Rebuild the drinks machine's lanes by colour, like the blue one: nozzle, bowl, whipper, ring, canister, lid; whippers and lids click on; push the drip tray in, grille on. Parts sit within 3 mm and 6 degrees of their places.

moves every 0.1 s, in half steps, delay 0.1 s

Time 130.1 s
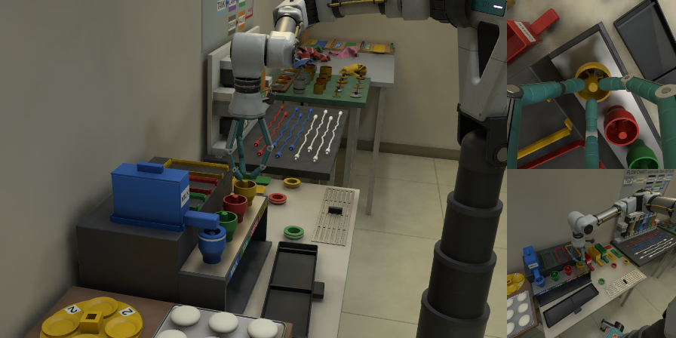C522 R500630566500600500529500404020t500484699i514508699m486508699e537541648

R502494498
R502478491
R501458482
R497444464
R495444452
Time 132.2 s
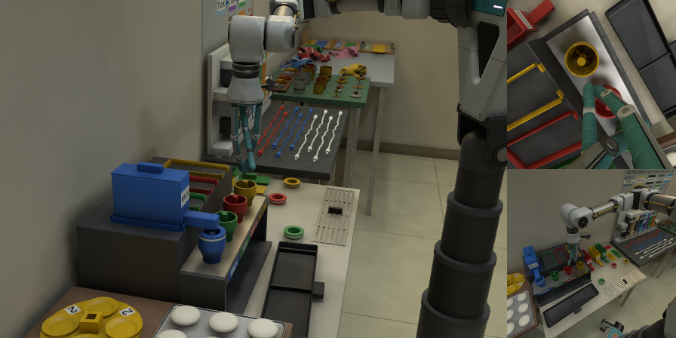C522 R499620559500600500529500404036t500560687i496506707m500495705e534537643

Rt500441514i516502443m487513445
Rt500466504i513502460m484514459
Rt500476505i504504480m491510479
Rt500490501i505502494m497504492
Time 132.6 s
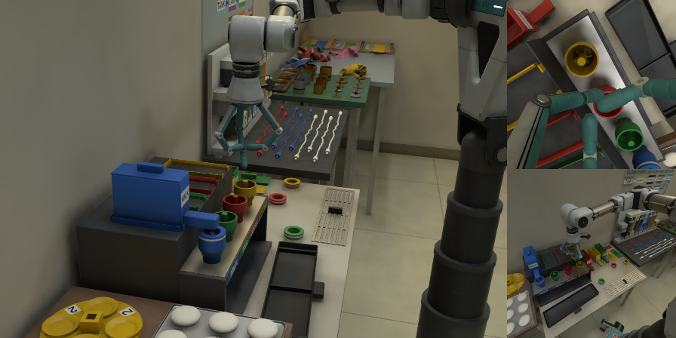C522 R499620559500600500529500404009t500507700i511507653m488506650e534537643

Ri502500494
R501498496i501500495
R498500480502500502500
R494504458507500503500
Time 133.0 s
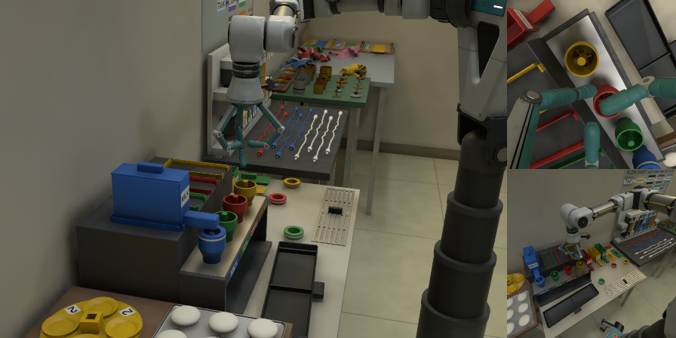C522 R499620558500600500529500404008t500500700i513508646m486508646e534537642

R491510431511500504500
R487514409517500505500e460502390
R484516397520500506500e461500369
R481514390520500508500
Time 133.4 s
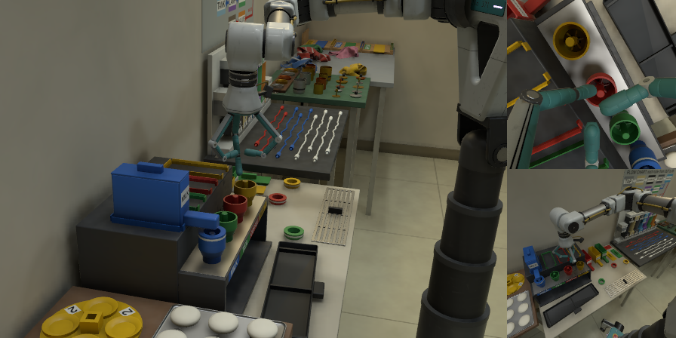C522 R496622546498600509529509405008t500500700i513508646m486508646e527538625

R481516390520500508500
R481516390520500508500
R482522398518500507500
R485526411516500507500
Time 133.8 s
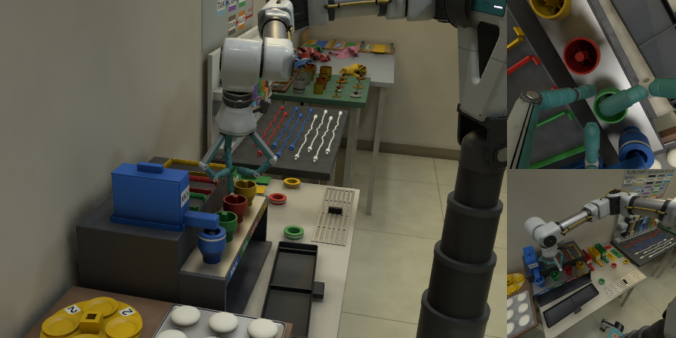C522 R492625531495598519529520406008t500500700i513508646m486508646e524538606

R490530439
R497532466505500503500
R500526488
R502520498
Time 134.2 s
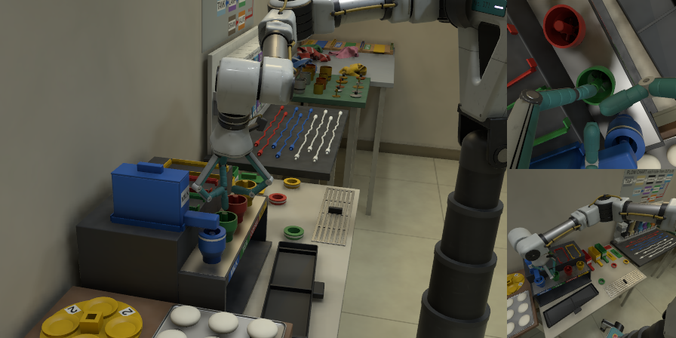C522 R490631521493597525528526408008t500500700i514508646m486508646e525542589

R502516500
R504520499
R504526499
R502532500
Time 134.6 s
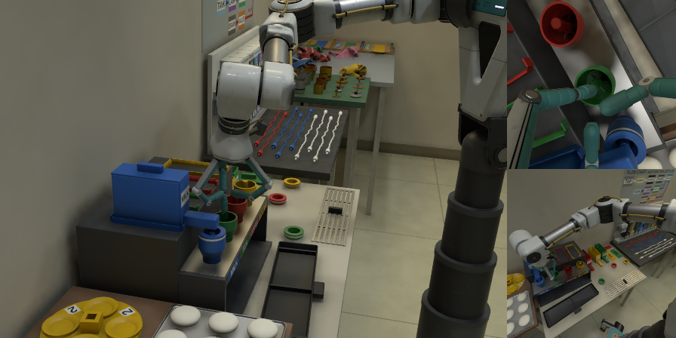C522 R490632521492597524528526407008t500500699i513508646m486508646e525543589

R502534498e503512493
R502536498t500499501
hold
R502532500
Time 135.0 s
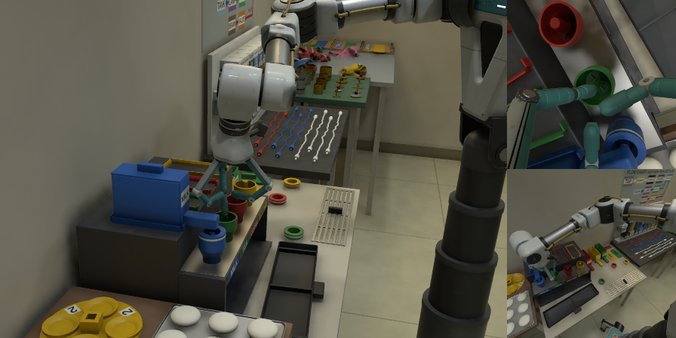C522 R490632521492597525528526408008t500499698i514508646m486508646e525543588

R502520500t500502502
R502506502
R502496502
R502488502
